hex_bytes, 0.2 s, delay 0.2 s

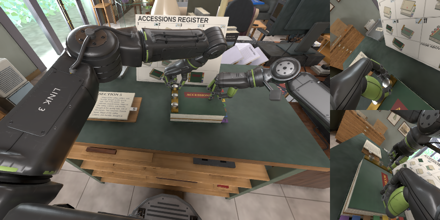R 184 361 379, -34 93 11, -89 -36 30, 0, tips 21 44 80, 17 49 125, 6 44 75, -10 40 66, -20 34 61. L 43 347 439, -1 100 0, 89 1 -45, 17, tips 17 -31 124, 24 -62 126, 6 -63 125, -11 -43 56, -22 -42 51. Base. Head 7 49. Camera 429, 0 75 66, 100 0 0

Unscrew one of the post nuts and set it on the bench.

800800800800800800FFF8008008008008008008008008008008008008008008007FD7FE7FB8057ECC29BA88028128028027EB8028007EA801800800800800800800800800800800800
